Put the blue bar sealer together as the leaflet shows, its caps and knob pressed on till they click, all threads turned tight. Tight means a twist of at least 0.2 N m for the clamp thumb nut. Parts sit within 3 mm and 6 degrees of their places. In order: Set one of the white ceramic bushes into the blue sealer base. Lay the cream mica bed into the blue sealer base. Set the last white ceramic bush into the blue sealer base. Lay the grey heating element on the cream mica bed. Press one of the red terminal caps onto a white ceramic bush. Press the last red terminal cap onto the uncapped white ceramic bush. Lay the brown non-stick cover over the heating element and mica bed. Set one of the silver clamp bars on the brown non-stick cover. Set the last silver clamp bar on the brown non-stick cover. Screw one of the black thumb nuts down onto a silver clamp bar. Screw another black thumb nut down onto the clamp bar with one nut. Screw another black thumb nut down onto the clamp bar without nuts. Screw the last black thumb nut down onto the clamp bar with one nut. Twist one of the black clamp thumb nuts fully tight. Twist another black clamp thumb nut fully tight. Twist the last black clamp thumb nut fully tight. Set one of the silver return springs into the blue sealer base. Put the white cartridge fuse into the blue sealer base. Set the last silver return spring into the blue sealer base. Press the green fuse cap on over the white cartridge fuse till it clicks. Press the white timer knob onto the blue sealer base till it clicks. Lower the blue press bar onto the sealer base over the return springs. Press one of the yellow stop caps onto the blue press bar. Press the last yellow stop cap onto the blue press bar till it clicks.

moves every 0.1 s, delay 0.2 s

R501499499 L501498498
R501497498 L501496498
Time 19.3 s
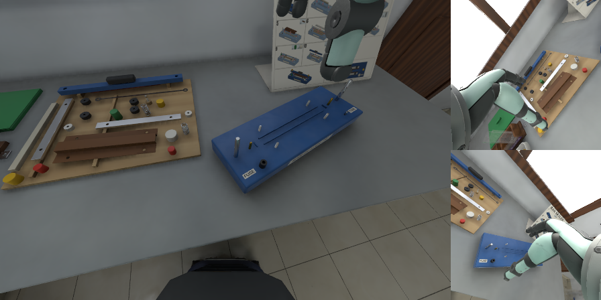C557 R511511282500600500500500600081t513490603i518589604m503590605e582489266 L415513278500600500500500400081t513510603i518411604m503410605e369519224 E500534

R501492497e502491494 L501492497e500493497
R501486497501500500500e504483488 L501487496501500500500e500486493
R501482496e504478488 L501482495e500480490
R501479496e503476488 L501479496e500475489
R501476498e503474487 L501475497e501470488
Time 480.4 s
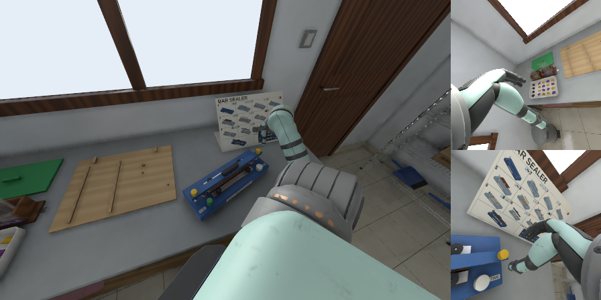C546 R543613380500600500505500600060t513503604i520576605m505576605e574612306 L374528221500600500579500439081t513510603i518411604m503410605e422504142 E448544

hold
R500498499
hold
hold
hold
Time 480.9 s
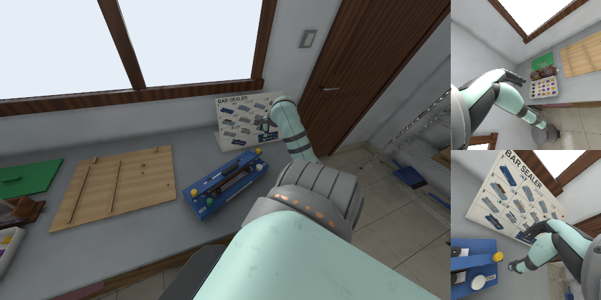C546 R543608381500600500505500600060t513503604i520576605m505576605e576609309 L374528221500600500579500439081t513510603i518411604m503410605e422504142 E448544

hold
hold
hold
hold
hold
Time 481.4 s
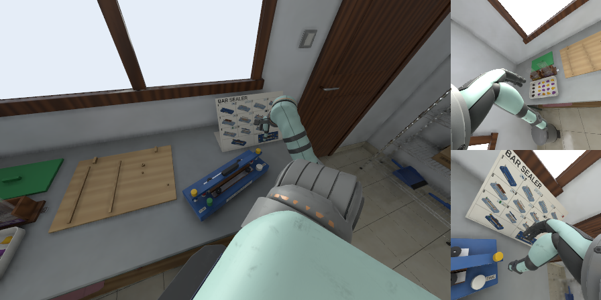C546 R543608380500600500505500600060t513503604i520576605m505576605e576609309 L374528221500600500579500439081t513510603i518411604m503410605e422504142 E448544

done
